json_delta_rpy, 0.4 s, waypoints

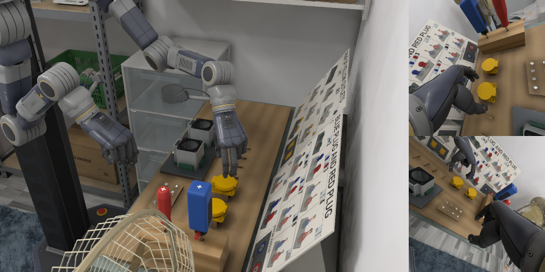R 370 -255 174, 0 0 -100, 100 -1 0, 26, tips 15 18 124, 15 75 125, 6 43 74, -10 41 66, -21 39 60. L 592 -113 116, -1 0 -100, -55 83 1, 69, tips 15 -5 124, 24 -89 125, 6 -89 125, -10 -40 66, -22 -39 60. Base. Camera 806 -897 743, -27 79 -55, 95 31 -1

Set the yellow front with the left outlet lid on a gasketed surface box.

{"right": {"position": {"x": -0.2, "y": 0.4, "z": 0.2}, "thumb": {"thumb_x": -0.2, "thumb_y": -0.2, "thumb_z": 0.0}, "index": {"index_x": 0.0, "index_y": -0.1, "index_z": 0.0}, "middle": {"middle_x": 0.0, "middle_y": 0.1, "middle_z": 0.2}, "ring": {"ring_x": 0.0, "ring_y": 0.1, "ring_z": 0.0}, "little": {"little_x": 0.3, "little_y": -0.1, "little_z": 0.0}}, "left": {"position": {"x": 7.5, "y": -8.2, "z": -54.1}, "rotation": {"roll": -0.4, "pitch": -0.4, "yaw": 1.0}, "thumb": {"thumb_x": 0.1, "thumb_y": -0.4, "thumb_z": 0.0}, "index": {"index_x": 0.0, "index_y": -0.2, "index_z": 0.0}, "middle": {"middle_x": 0.0, "middle_y": -0.2, "middle_z": 0.0}, "ring": {"ring_x": 0.0, "ring_y": 0.1, "ring_z": -0.1}, "little": {"little_x": 0.2, "little_y": 0.0, "little_z": 0.1}}, "base": {"forward": 0.1, "left": 0.0, "turn_left": 0.0}}
